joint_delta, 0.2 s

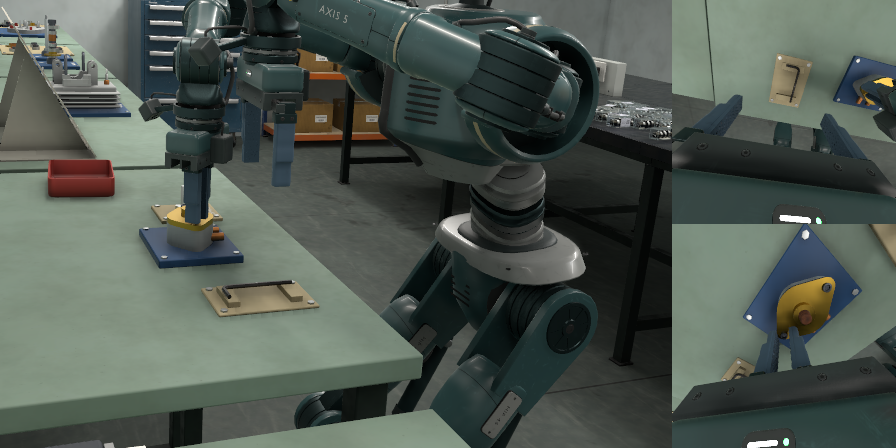R joints 103 7 -105 85 -75 79 -68, 452 29 67, 0 -1 -100, -61 -79 0, 16. L joints 104 51 -84 109 104 -103 60, 416 215 180, 0 0 -100, 0 -100 0, 110. Torso joints 339. Base. Camera 735 1183 417, -38 -88 -29, -92 38 7

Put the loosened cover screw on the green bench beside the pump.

R514496482498518486749500 B500500500
